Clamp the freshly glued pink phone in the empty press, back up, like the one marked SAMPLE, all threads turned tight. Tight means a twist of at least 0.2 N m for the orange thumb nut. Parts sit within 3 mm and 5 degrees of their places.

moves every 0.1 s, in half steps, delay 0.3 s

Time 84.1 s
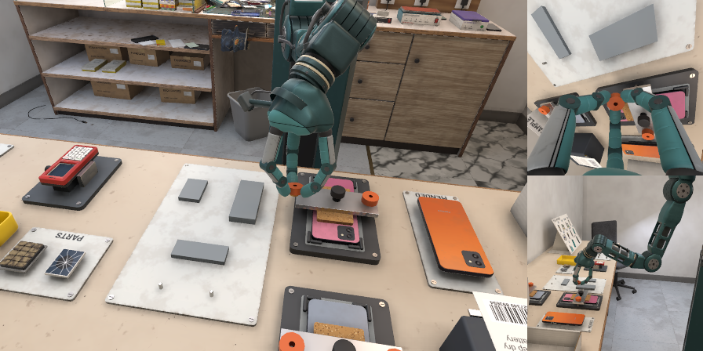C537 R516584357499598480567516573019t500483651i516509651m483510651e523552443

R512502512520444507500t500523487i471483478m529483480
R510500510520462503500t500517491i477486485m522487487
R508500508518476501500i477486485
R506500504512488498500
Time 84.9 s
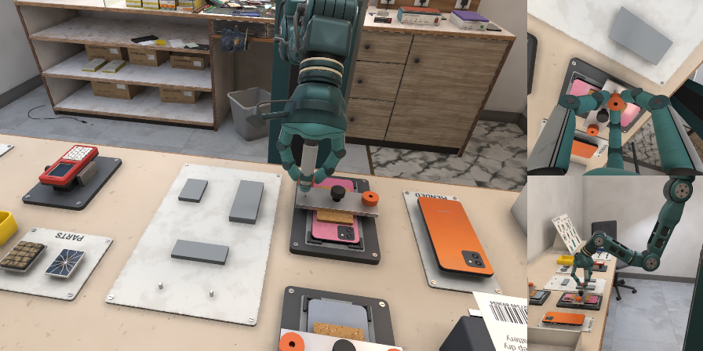C537 R520584361500600500517500598020t500483651i516509652m483510652e521551440

hold
R500502500
Re500494502
Re500488506
Re500480508
Re500476508
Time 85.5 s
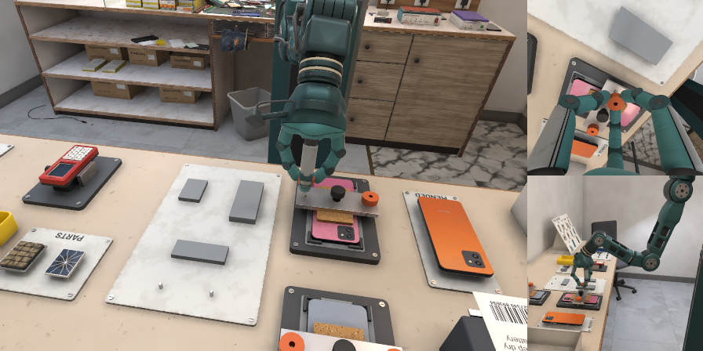C537 R520584362500600500518500598020t500483651i516509652m483510652e521551440

Re500472510
R500502500e500468510
Re500464512
Re500460510
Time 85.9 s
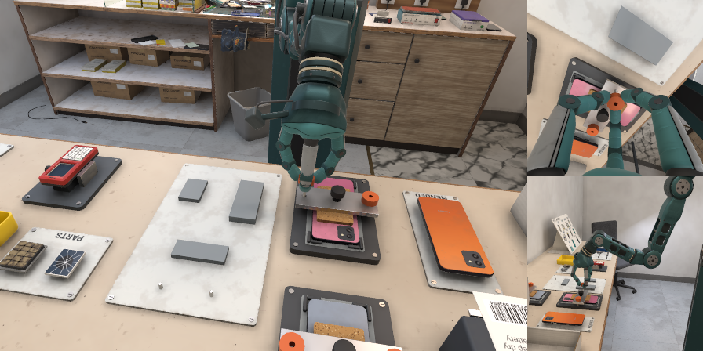C537 R520584362500600500518500598020t500483651i516509652m483510652e521546442

Re500458510
Re500458508
Re500458508
Re500458506
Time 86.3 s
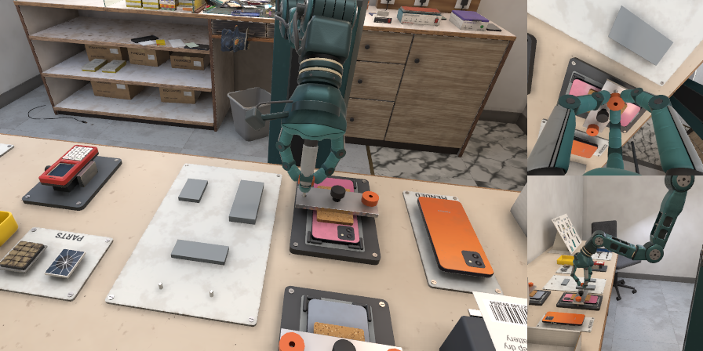C537 R520584361500600500518500598020t500483651i516509652m483510652e521538444

Re500456504
Re500460502
Re500466502
R500498500e500472500
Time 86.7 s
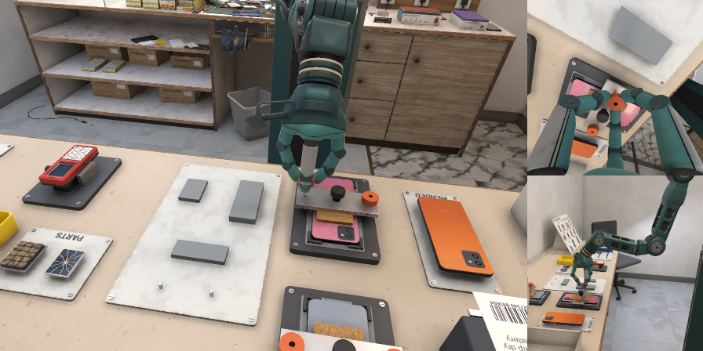C537 R520584361500600500518500598020t500483651i516509652m483510652e521530445

Re500478500
hold
Re500492500
hold
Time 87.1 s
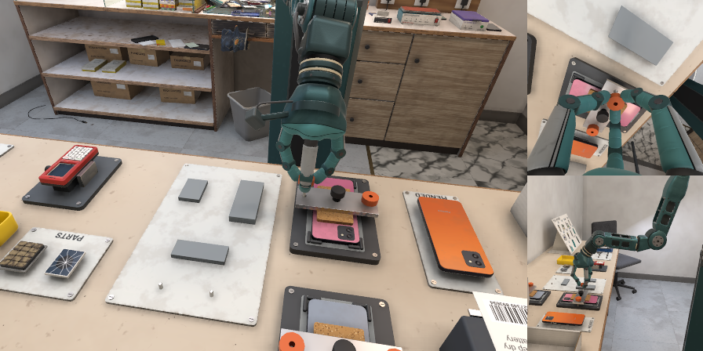C537 R520584362500600500518500598020t500483651i516509652m483510652e521523445

hold
hold
hold
R498508500
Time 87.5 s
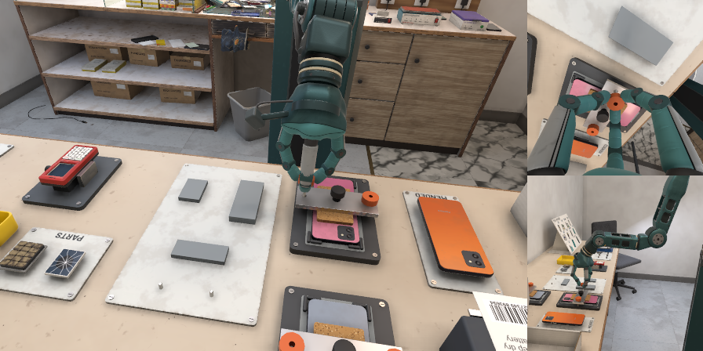C537 R520584361500600500518500598020t500483651i516509652m483510652e521522445

R498518498
R498520498
R500516498
R500512500
R500510500
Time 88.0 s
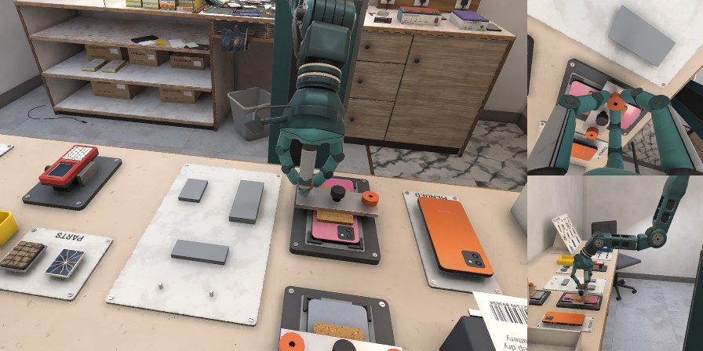C537 R520587361500600500518500598020t500483651i516509652m483510652e521522444

R500506500502508500500
R500502500502518500500
R500502500502538500500t500520489i474484481m526484483
R500502500504560500500i474484482m525484483
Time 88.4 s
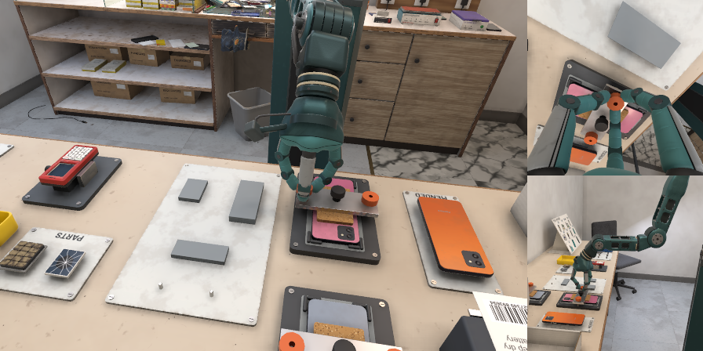C537 R520589361500600500519500598020t500483651i516509652m483510652e521522444

R500502500504588498500t500522488i473483480m527483482
R498502500504608496500t500524486i470482477m530482479
R498502500504618494500t500525485i468481475m531481477
R498502500504620494500i469481475m531481477
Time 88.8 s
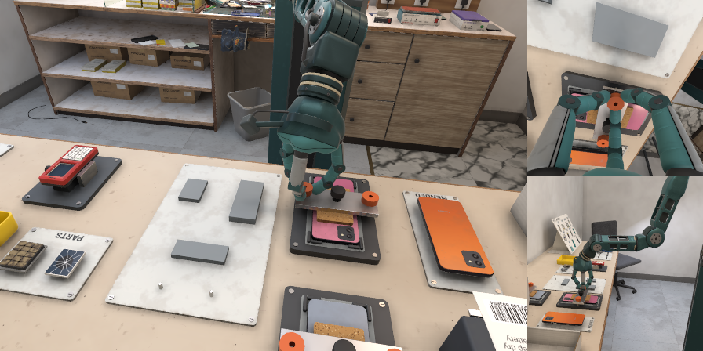C537 R520589361502600502556497583020t500483651i516509651m483510651e523521440

R500500500502620494500i469481475m531481477
R500500502502622494500
R500500500500622496500
R500500500500620498500
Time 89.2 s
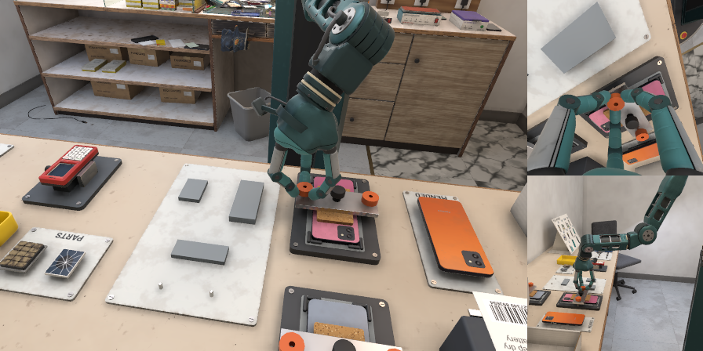C537 R520589362507600499600493504019t500484651i516509651m483510651e525517428

R502500500500620498500
R502500500500622498500
R502500498500622498500
R502500498500620498500
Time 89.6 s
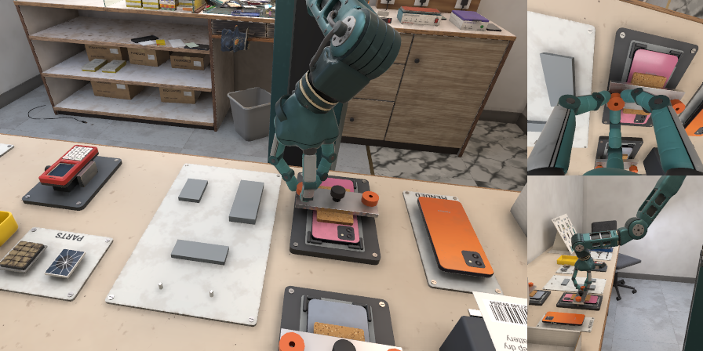C537 R520589362505600493569491429019t500484651i516509651m483510651e524511417

R500500498500620496500
R500500498498620496500
R500500496498622498500
R500500496498622498500
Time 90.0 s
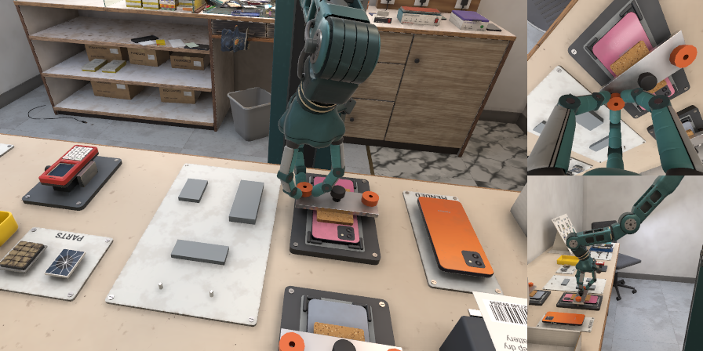C537 R520589362499600491503491400019t500484651i516509651m483510651e521507411

R500500496498622498500
R498500496498622498500
R498500496498620498500
R498500498498622500500
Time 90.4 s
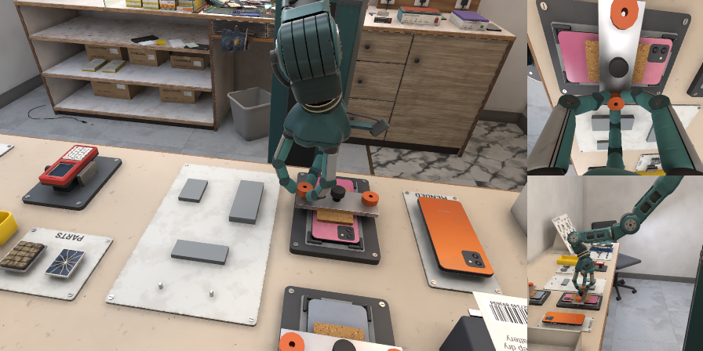C537 R521589362493600495428491431019t500484651i516509651m483510651e517510415

R498500498496622500500
R496500498496622500500
R496500498496622500500
R496500498498622500500
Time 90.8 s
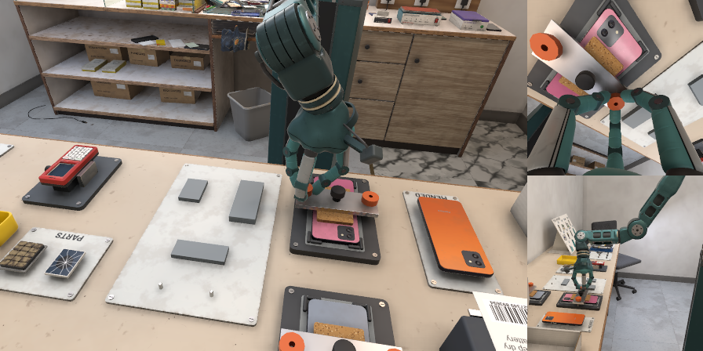C537 R521589361491600503402491518019t500484651i516509651m483510651e516516426

R496500500498620502500
R496500500498614502500
R498500500498594502500
R498500500496570500500
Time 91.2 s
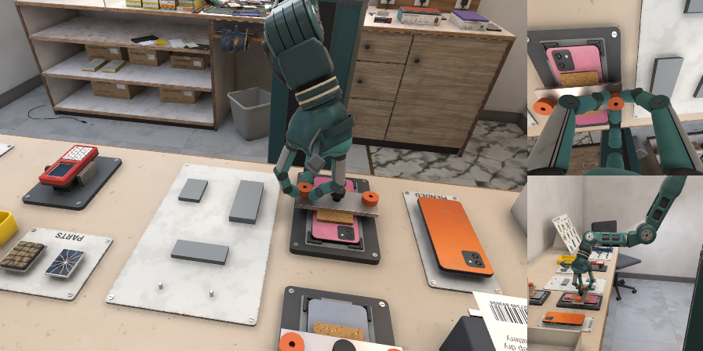C537 R520589361495600509448490585019t500483651i516509651m483510651e518520436

R498500500498538500500
R498500500498516500500
R500500500t500522488i471482478m528483480
R500500500500500502500t500517491i476485483m523486485
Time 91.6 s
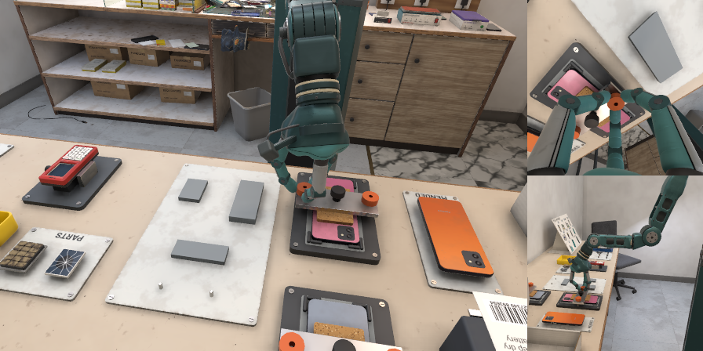C537 R520589361499600508487492599019t500484651i516509651m483510651e520521439

Rt500517492i477486484m522486486
Ri477485484m523486486
Rt500514493i481488488m519488489
R500496500t500506497i492495496m507495496
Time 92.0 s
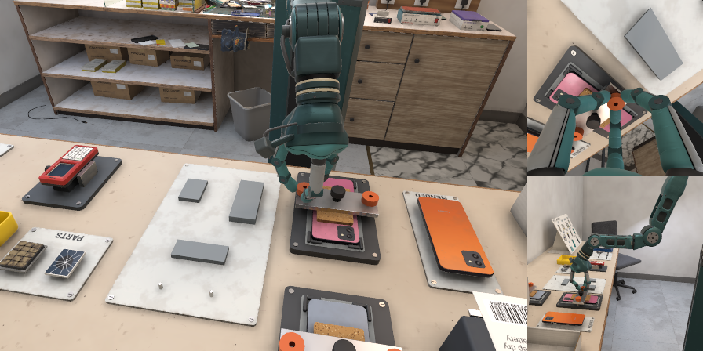C537 R520589361499600508488492599020t500483651i516509652m483510652e520521439

R500492502502498500500t500500499i501500500m499500500
R500492502502486500500t500499500
R500492502500468500500t500499500i501501500m499501500
R500494502500436500500t500499499i501501499m498501499
R500498502500408500500t500497499i503502499m497502499
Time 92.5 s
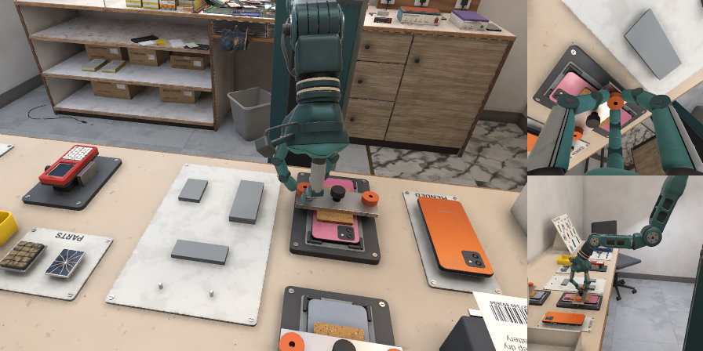C537 R520589361498600509485491598024t500480652i518510652m482511652e520521439

R500500500502388500500m498501500
R500500500500380500500i502501500
R500500498500374498500
R500500500500374498500
